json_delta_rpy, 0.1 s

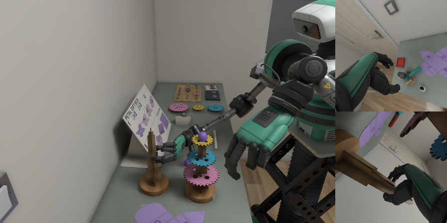R 635 -30 168, 100 -2 1, 2 100 0, 40, tips 16 18 124, 24 73 125, 6 73 125, -10 43 56, -22 42 51. L 459 379 407, 0 -2 -100, -93 -36 0, 59, tips 15 -10 124, 24 -84 126, 6 -84 126, -10 -40 66, -21 -39 60. Base. Camera 676 780 751, -11 -89 -44, -99 14 -3

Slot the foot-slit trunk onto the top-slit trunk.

{"right": {"position": {"x": -0.4, "y": -0.2, "z": -2.8}, "rotation": {"roll": 0.0, "pitch": -0.2, "yaw": 0.2}, "grip": 0.26}}
